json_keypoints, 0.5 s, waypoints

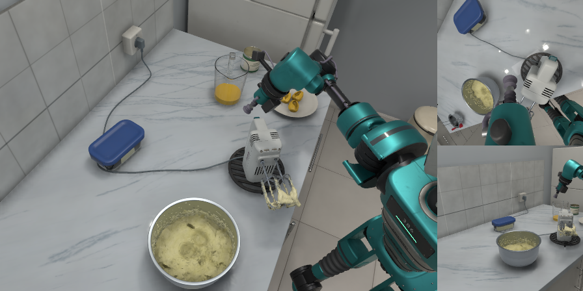R 318 -402 264, 37 -27 -89, -89 -37 -26, 40. Camera 676 140 892, -30 -56 -77, -93 36 10
{"arm": {"points": [273.6, -369.8, 370.5, 344.6, -390.6, 271.3, 291.1, -413.1, 256.0]}}

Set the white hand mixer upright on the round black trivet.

{"arm": {"points": [282.5, -375.3, 376.5, 366.7, -407.4, 291.7, 315.6, -431.5, 271.4]}}
